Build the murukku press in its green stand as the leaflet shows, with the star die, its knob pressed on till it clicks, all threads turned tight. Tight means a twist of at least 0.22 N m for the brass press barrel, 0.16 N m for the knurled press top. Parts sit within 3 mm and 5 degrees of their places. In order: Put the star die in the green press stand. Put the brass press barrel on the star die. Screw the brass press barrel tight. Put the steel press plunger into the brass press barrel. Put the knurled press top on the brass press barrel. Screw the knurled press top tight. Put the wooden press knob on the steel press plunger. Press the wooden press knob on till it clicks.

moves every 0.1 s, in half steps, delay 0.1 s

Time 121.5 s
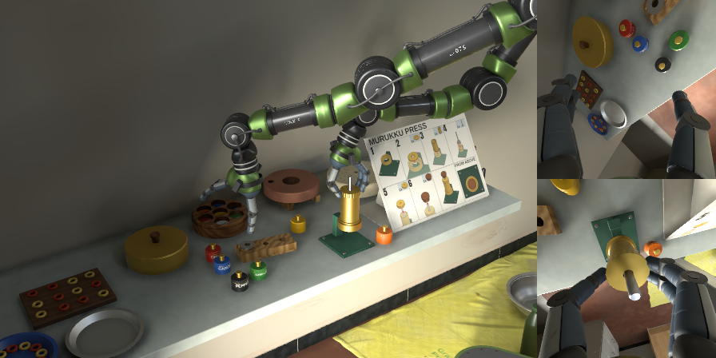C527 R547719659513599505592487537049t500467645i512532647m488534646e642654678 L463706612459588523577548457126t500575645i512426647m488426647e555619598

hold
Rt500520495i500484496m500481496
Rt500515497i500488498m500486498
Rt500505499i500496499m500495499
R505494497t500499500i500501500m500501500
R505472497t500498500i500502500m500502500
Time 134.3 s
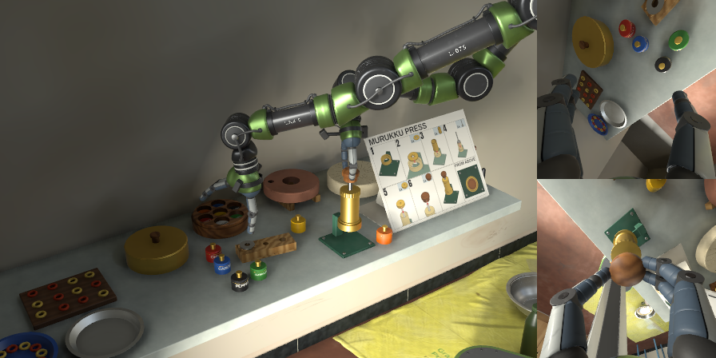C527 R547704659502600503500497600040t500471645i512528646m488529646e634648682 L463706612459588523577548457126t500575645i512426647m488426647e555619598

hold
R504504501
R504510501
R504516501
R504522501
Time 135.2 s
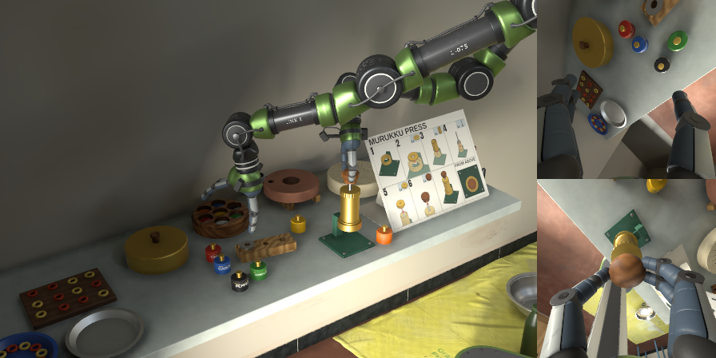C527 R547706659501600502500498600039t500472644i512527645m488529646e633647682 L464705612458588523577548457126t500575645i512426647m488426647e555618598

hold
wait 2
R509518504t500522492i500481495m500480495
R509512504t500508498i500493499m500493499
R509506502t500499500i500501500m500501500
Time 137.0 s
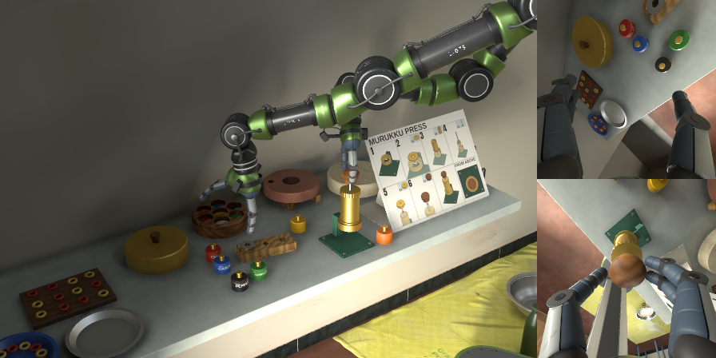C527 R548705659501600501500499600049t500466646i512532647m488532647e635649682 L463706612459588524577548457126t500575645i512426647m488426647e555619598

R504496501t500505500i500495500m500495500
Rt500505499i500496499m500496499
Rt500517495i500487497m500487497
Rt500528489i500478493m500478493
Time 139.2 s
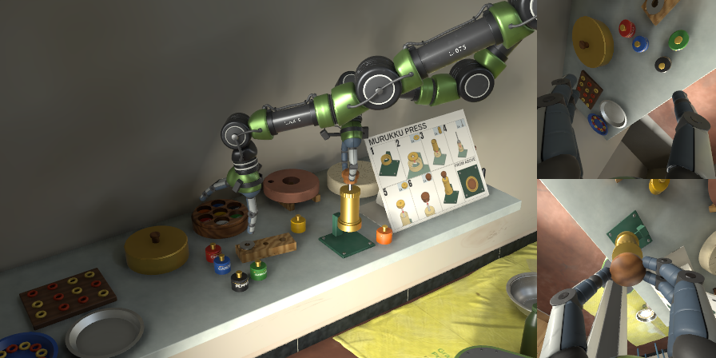C527 R547704659499600500499500600040t500472644i512528646m488529646e635649682 L463706612458588524577548457126t500575645i512426647m488426647e555619598

R507526503
R505528503
R505530503i500475492m500475492
hold
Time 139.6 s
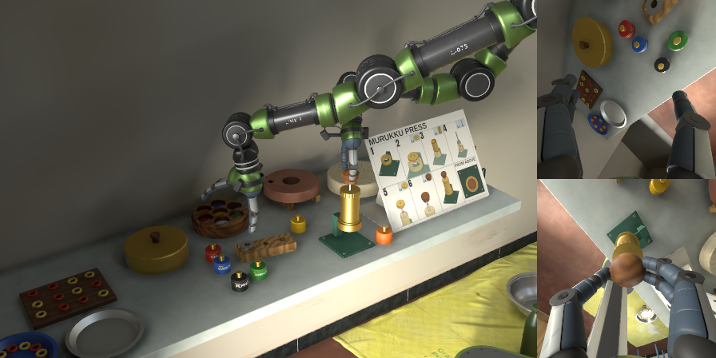C527 R547705659499600500499500600040t500472644i512528646m488529646e635648682 L464705612458588523577548457126t500575645i512426647m488426647e555618598

R507528503
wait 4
R509526502
R509528502
hold
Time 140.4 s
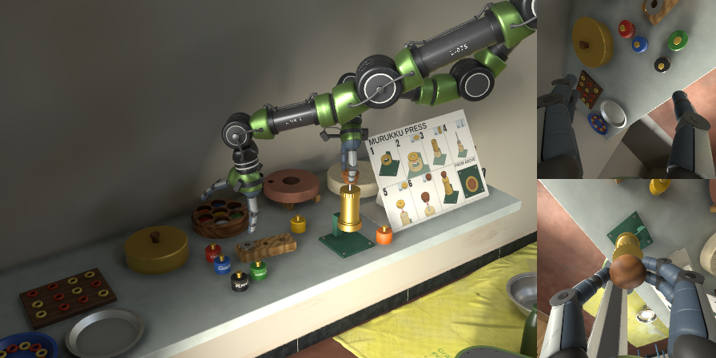C527 R547706659499600500499500600039t500472644i512528646m488530646e635649682 L464705612458588524577548457126t500575645i512426647m488426647e555618598

R509528502
R509528502
R509530504
hold
hold
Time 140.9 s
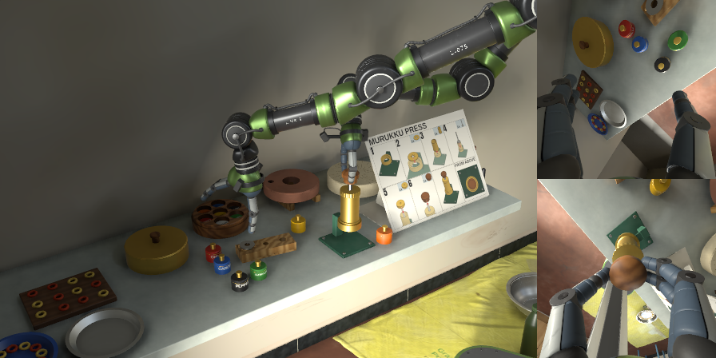C527 R547706659499600500499500600039t500472644i512528645m488530646e634648682 L464706612458588524577548457126t500575645i512426647m488426647e555618598

hold
R509518504t500523492i500482495m500480495
R511510502t500508498i500494499m500493499
R509504502t500499500i500501500m500501500
R509498502t500498500i500502500m500502500
R509496502t500497500i500503500m500503500
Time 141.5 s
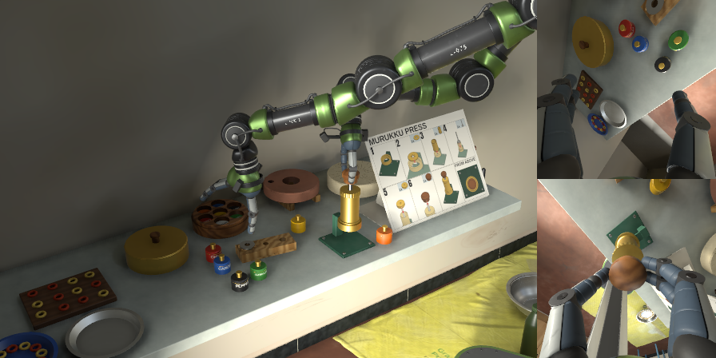C527 R547706659500600500499500600043t500470644i512529646m488531646e635649682 L463706612459588523577548457126t500575645i512426647m488426647e555619598

Rt500497500i500504500m500504500
Rt500491501i500509501m500507501
Rt500490502
Rt500493501
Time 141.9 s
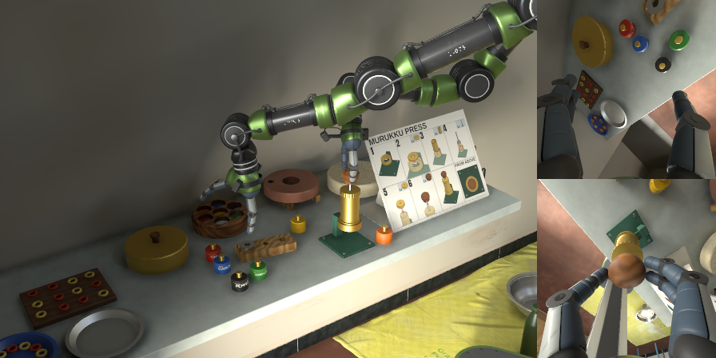C527 R548705659500600500499500600054t500464644i512535646m488536647e635649682 L463706612458588523577548457126t500575645i512426647m488426647e555619598

hold
hold
R502502500t500501500
hold
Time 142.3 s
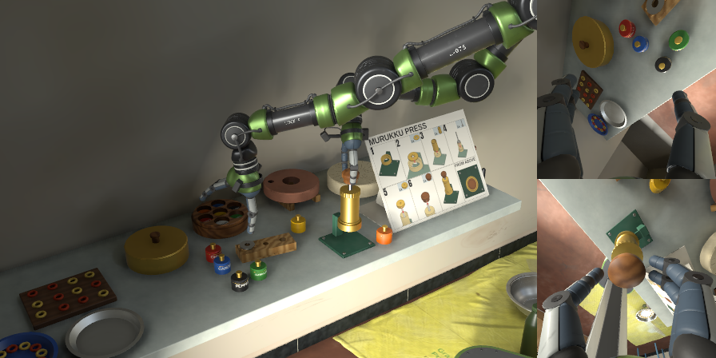C527 R548706659500600500499500600062t500459645i512539647m488539647e635649682 L463706612459588523577548457126t500575645i512426647m488426647e555619598

R502502502
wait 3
R504498501t500504500i500496500m500496500
R504494501t500505500i500495500m500495500
R504490501t500505500i500495500
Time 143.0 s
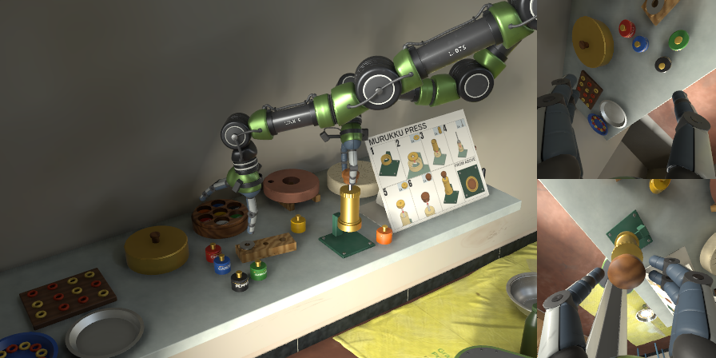C527 R547706659500600500499500600059t500462645i512538647m488537647e635649682 L463706612459588523577548457126t500575645i512426647m488426647e555619598

R504490499t500505500i500495500m500495500
Rt500505500i500495500m500495500
Rt500505500i500495500m500494500
R504500501t500505500i500495500m500494500
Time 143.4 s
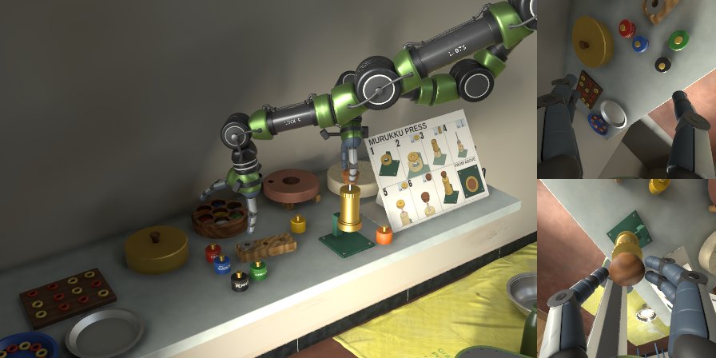C527 R547704659500600500499500600047t500468645i512532647m488532647e635649682 L463706612459588523577548457126t500575645i512426647m488426647e555619598

Rt500500501i500495500m500498500
Rt500501500i500499500m500498499
Rt500513496i500491498m500489497
Rt500526491i500482495m500481494
Rt500533486i500475492m500474492
Rt500531487
Ri500475491m500473491
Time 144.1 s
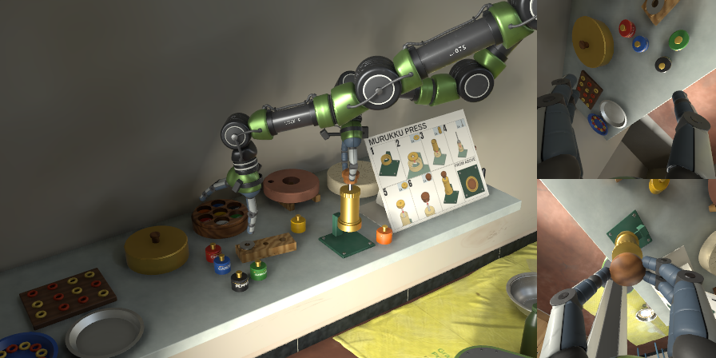C527 R548704659500600500499500600040t500472644i512528646m488529647e635649682 L463706612459588523577548457126t500575645i512426647m488426647e555619598

hold
R504498501
R506496501
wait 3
R504502499
R504508499
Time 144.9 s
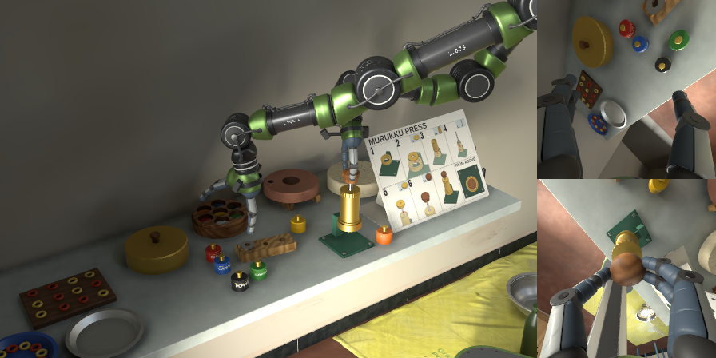C527 R548704659500600500499500600040t500472644i512528646m488529647e635649682 L463706612459588523577548457126t500575645i512426647m488426647e555619598

R504514499
R504518501
R505522503
R507526503
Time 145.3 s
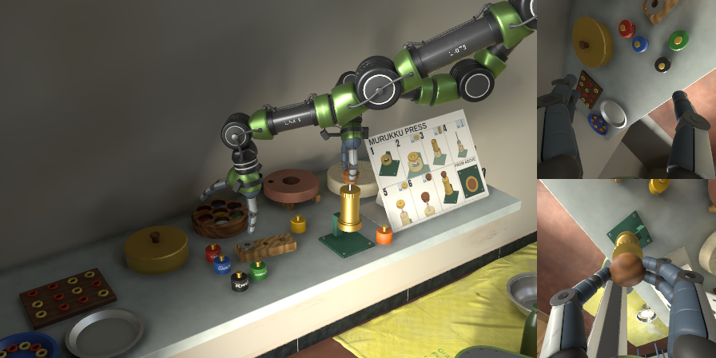C527 R547705659499600500499500600040t500472644i512528646m488529646e635649682 L464706612458588524577548457126t500575645i512426647m488426647e555618598

R507530503
R507530503
R507530503
hold
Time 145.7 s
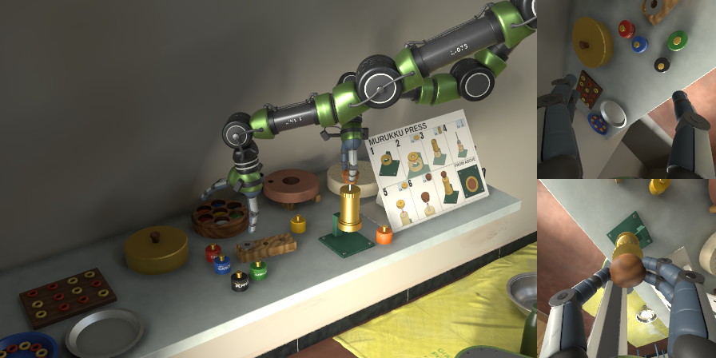C527 R547705659499600500499500600040t500472644i512528645m488529646e635648682 L464705612458588523577548457126t500575645i512426647m488426647e555618598

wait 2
Rt500534485i500472491m500470490
R509526502t500537482i500469489m500467488
R509528502t500538482
R509530502m500466488
R509532502500500498500
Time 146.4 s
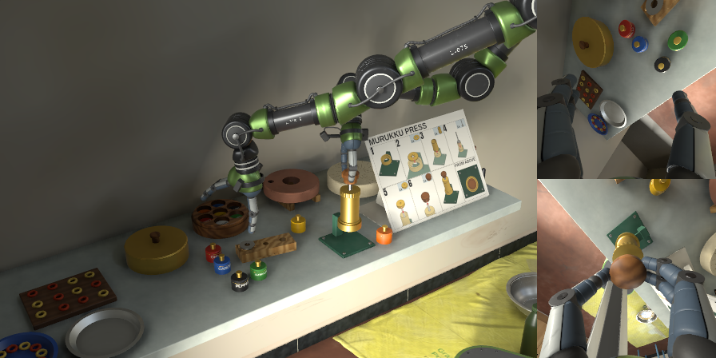C527 R547705659499600500499500600039t500472643i512528645m488529646e635648682 L464705612458588524577548457126t500575645i512426647m488426647e555618598

hold
R509534504
hold
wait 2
R509524504
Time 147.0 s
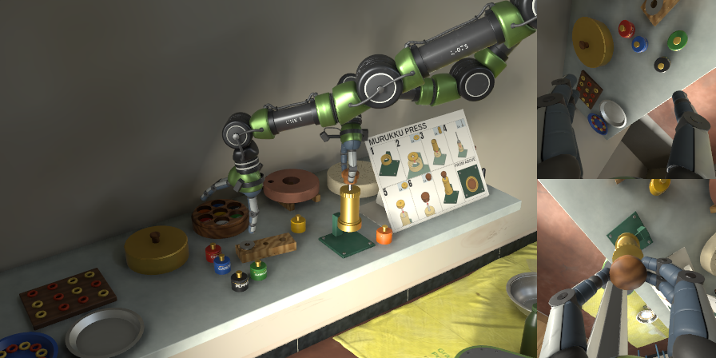C527 R547706659499600500500500600039t500472643i512528645m488529646e634648682 L464705612458588524577548457126t500575645i512426647m488426647e555618598

R511518504
R509512502
R509506502
R509500502
R509494502
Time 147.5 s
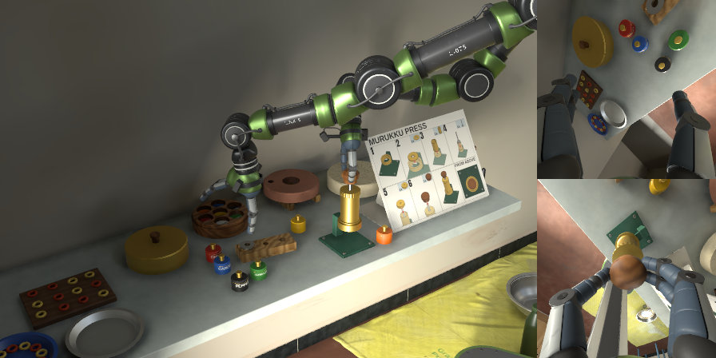C527 R547706659500600500499500600039t500473643i512528646m488530646e635649682 L463706612459588523577548457126t500575645i512426647m488426647e555618598

R509494502
hold
hold
hold
Rt500520493i500483495m500481495
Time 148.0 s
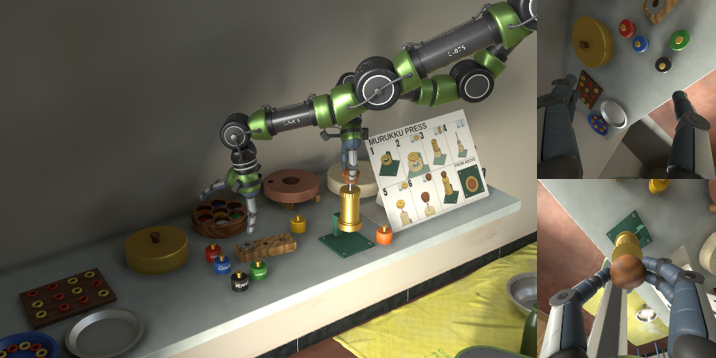C527 R547705659500600500499500600039t500473643i512528646m488530647e635649682 L463706612459588523577548457126t500575645i512426647m488426647e555619598

R506492501t500499500i500499500m500499500
R506474501t500499500i500501500m500501500
R508448500t500498500i500503500m500503500
R519422504t500498500i500503500m500504500
R538412508t500492501i500509500m500508500
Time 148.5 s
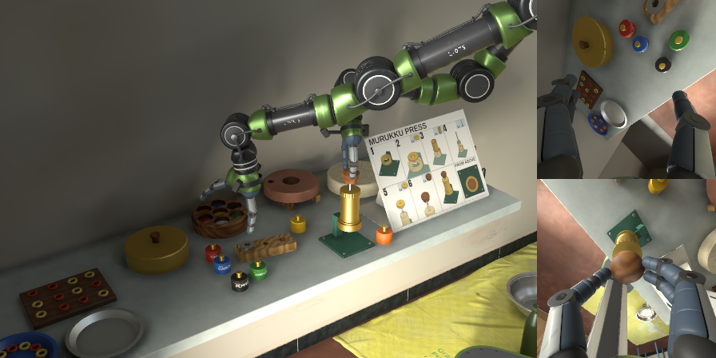C527 R548699659500600500499500600043t500470643i512530646m488532647e636650682 L463706612459588523577548457126t500575645i512426647m488426647e555619598

R575436515t500489502i500511501m500510500
R606472521t500490502
R628500525t500493501
R630508524
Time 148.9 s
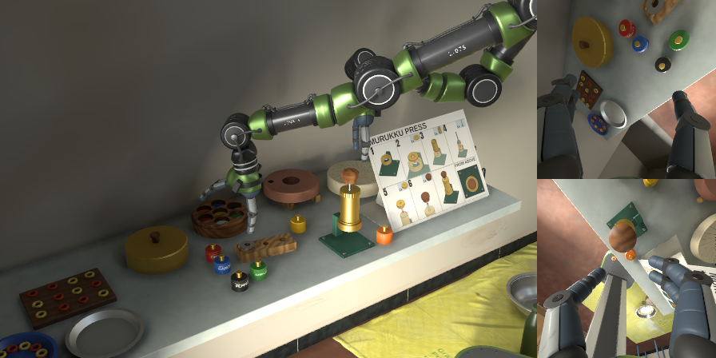C527 R561689662499600500499500600064t500460645i512540647m488541647e649658684 L463706612459588524577548457126t500575645i512426647m488426647e555619598

R608506521
R580502514i500501500
R545500509
hold
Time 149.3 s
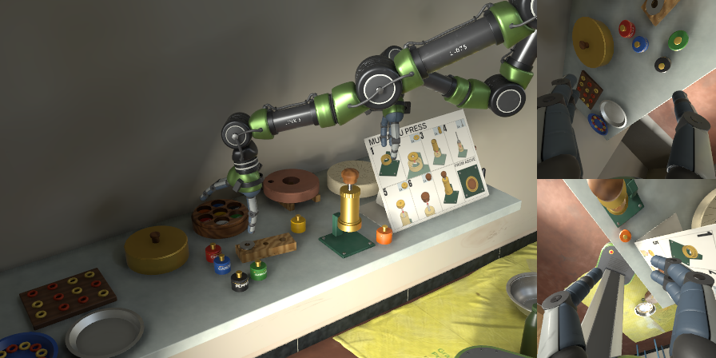C527 R579689665499600500499500600067t500457645i512541647m488542647e662663685 L464705612458588524577548457126t500575645i512426647m488426647e555618598

hold
hold
hold
hold
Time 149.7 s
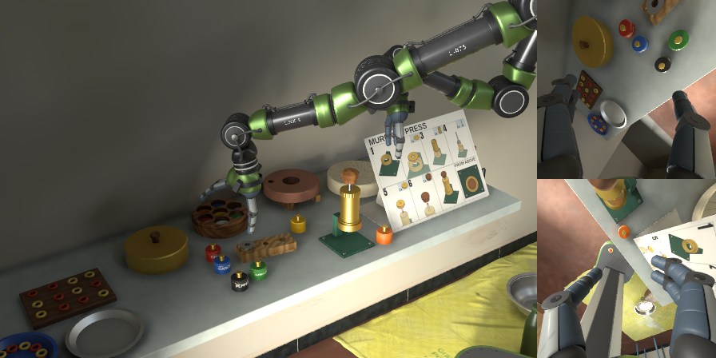C527 R579689665500600500499500600067t500457645i512542647m488542647e662663685 L463706612459588523577548457126t500575645i512426647m488426647e555618598

hold
R504502501
R504504501
hold
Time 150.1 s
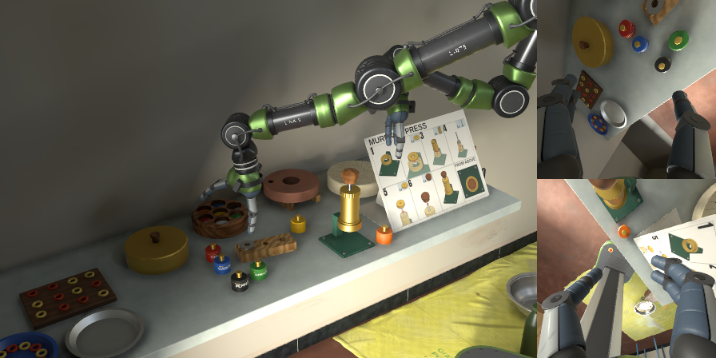C527 R580689665500600500499500600067t500457645i512542647m488542647e662663685 L463706612459588523577548457126t500575645i512426647m488426647e555618598

hold
hold
hold
hold
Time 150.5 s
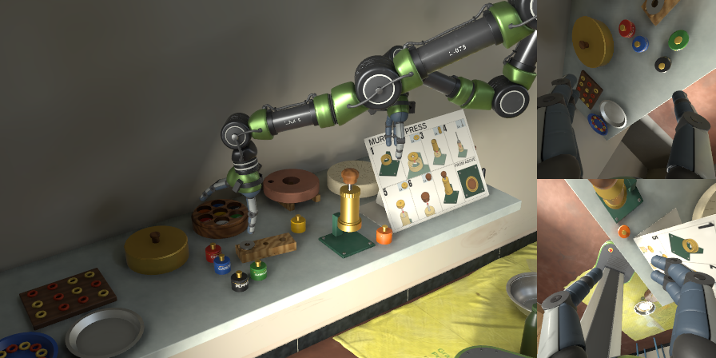C527 R580690665500600500499500600067t500457645i512542647m488542647e662663685 L463706612459588523577548457126t500575645i512426647m488426647e555618598

hold
hold
hold
hold
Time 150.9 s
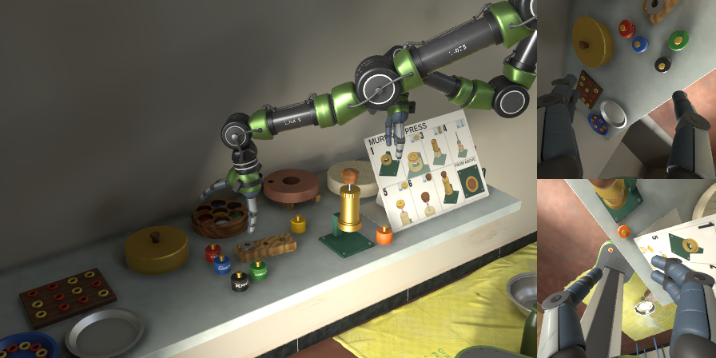C527 R580690665500600500499500600067t500457645i512542647m488542647e662663685 L463706612459588523577548457126t500575645i512426647m488426647e555618598

hold
hold
hold
hold
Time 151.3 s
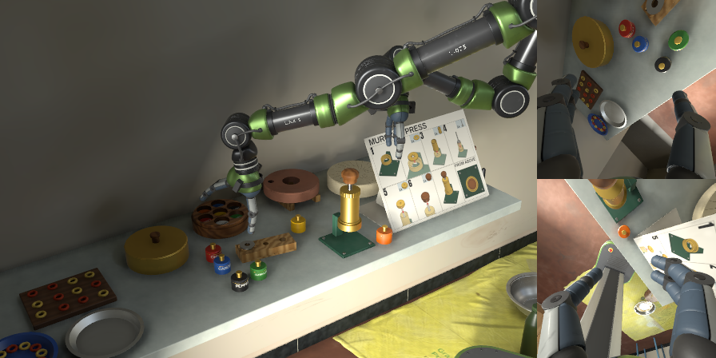C527 R580690665500600500499500600067t500457645i512542647m488542647e662663685 L463706612459588523577548457126t500575645i512426647m488426647e555618598

done
